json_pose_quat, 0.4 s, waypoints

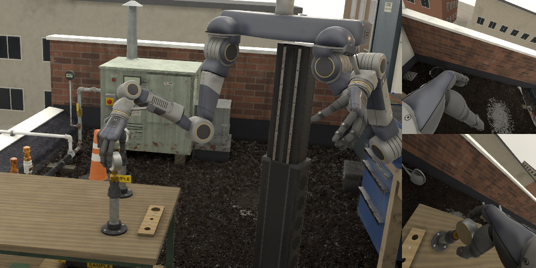R 499 -326 256, 0 0 -100, 97 25 0, 75, tips 16 2 124, 24 92 125, 6 92 125, -10 40 66, -21 39 59. L 422 345 488, 50 -56 -66, -60 -78 20, 96, tips 15 12 123, 21 -106 124, 4 -106 125, -13 -107 122, -28 -104 102. Base. Camera 1568 770 803, -78 -55 -28, -59 81 5
{"right": {"position": [0.499, -0.326, 0.256], "rotation": [0.001, -0.613, -0.790, 0.002], "gripper": 0.075, "thumb": [0.016, 0.002, 0.124], "index": [0.024, 0.092, 0.125], "middle": [0.006, 0.092, 0.125], "ring": [-0.010, 0.040, 0.066], "little": [-0.021, 0.039, 0.059]}, "left": {"position": [0.422, 0.345, 0.488], "rotation": [0.215, 0.875, -0.256, 0.351], "gripper": 0.096, "thumb": [0.015, 0.012, 0.123], "index": [0.021, -0.106, 0.124], "middle": [0.004, -0.106, 0.125], "ring": [-0.013, -0.107, 0.122], "little": [-0.028, -0.104, 0.102]}, "base": [0.000, 0.000, 0.000]}

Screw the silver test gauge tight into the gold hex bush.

{"right": {"position": [0.499, -0.326, 0.255], "rotation": [0.001, -0.247, -0.969, 0.002], "little": [-0.021, 0.039, 0.060]}}
